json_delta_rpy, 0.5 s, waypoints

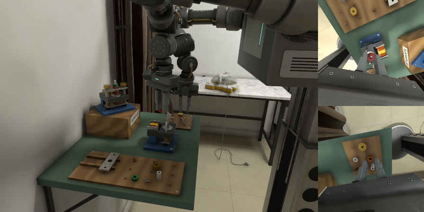R 340 -167 64, 0 0 -100, -100 4 0, 22. L 424 68 154, 0 0 -100, 76 -65 0, 22. Base. Camera 365 804 435, 9 -93 -35, -99 -10 2

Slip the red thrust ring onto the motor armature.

{"right": {"position": {"x": 0.0, "y": 0.0, "z": 0.3}}, "left": {"position": {"x": -20.6, "y": -29.7, "z": 21.4}, "rotation": {"roll": -0.1, "pitch": 0.1, "yaw": 0.0}, "grip": 0.11}}
